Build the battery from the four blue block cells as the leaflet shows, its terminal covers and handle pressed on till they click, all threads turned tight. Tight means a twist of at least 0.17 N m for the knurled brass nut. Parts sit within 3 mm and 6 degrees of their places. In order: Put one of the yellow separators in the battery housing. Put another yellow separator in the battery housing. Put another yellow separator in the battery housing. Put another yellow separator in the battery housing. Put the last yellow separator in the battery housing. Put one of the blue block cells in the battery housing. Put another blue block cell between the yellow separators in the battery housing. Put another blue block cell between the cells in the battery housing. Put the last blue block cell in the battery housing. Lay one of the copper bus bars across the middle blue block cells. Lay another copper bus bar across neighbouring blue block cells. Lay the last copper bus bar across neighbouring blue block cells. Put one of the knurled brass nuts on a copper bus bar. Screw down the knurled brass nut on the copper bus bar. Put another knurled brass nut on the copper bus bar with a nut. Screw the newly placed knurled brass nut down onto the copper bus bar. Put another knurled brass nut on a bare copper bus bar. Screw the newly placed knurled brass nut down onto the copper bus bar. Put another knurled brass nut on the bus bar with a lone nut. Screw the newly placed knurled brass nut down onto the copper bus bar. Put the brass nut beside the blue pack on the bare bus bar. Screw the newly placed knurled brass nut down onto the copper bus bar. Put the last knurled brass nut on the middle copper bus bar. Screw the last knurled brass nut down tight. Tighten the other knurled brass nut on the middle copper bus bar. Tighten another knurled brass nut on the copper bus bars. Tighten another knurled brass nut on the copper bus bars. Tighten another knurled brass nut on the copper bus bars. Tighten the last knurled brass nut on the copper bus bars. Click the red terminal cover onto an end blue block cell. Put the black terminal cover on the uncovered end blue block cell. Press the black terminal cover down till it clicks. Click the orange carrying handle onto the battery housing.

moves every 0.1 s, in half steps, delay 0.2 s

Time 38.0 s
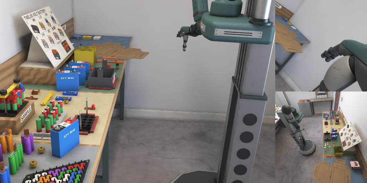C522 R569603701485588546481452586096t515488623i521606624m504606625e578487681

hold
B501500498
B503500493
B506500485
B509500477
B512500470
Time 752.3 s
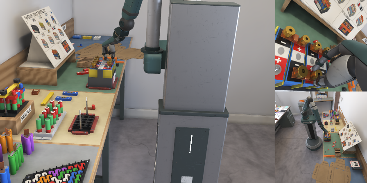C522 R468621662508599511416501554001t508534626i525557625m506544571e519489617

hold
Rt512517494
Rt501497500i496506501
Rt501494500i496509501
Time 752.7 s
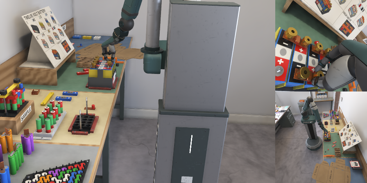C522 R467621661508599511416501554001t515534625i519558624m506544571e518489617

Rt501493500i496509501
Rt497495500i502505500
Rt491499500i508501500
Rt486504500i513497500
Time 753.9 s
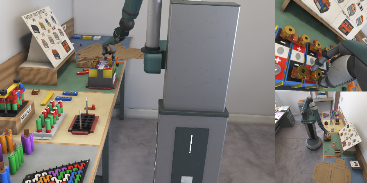C522 R468621662508599511416501554000t503536625i527555624m506544572e519489617

Rt512513496
Rt512514495i495490495
Rt512515495i495490495
Rt512516494i495490495
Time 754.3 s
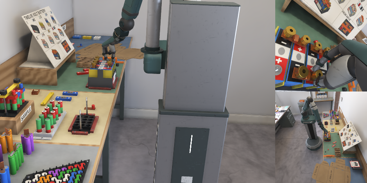C522 R468621662508599511416501554002t508534625i524556625m506544572e518489617

hold
Rt507516494
Rt501495500i496508501
Rt501493500i496511501
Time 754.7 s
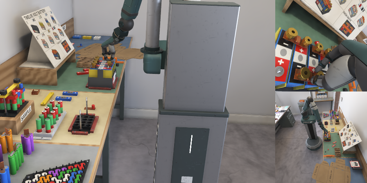C522 R467621661508599511416501554001t515534624i519557624m506544572e518490617

Rt500493500i497510501
Rt494497500i505504500
Rt488502500i511499500
R500500497t485506500i514494500
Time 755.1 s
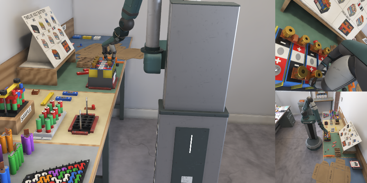C522 R468621663508599511416501554012t516528624i515566625m506544572e519489617

Rt489508500i510493500
Rt498510500i502491499
Rt508513499i495487497
Rt513515497i492485495
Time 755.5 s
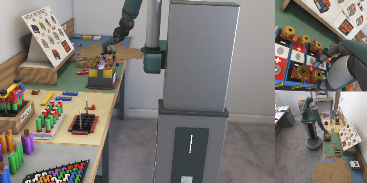C522 R468621662508599511416501554006t501532625i530562625m506544572e519489617

Rt515510499i495490497
R499500501i495491497
Rt514510498
Rt512512497i495491496
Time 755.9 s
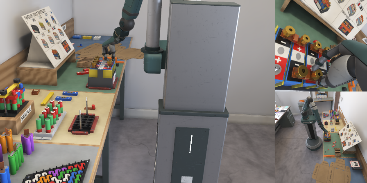C522 R468621662508599511416501554000t503537625i527555624m506544572e519489617

Rt511513495i495491495
Rt511514495
Rt511515495i496491495
Rt511516495
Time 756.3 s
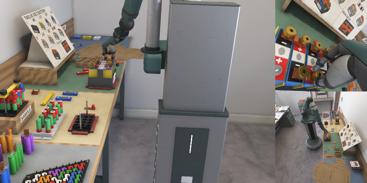C522 R468621662508599511416501554002t508533625i523556624m506544572e518489617

Ri497490496
Rt503498500i497507502
Rt498494500i499510502
Rt496492500i500510501
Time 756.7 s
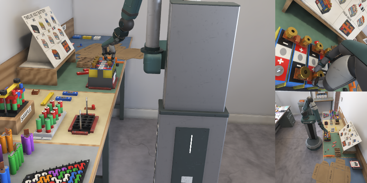C522 R467621661508599511416501554001t514534625i520557624m506544572e518490617

Rt494496500i503504500
Rt491501500i507499500
Rt489505500i510496500
Rt490507500i509494500
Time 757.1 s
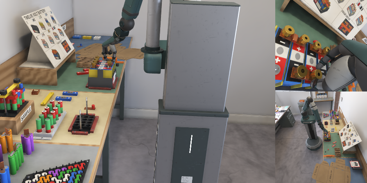C522 R468621663508599511416501554012t512528625i519567625m506544572e519489617

Rt497508499i504493499
Rt506512499i497489498
Rt512515498i492485495
Rt515510499
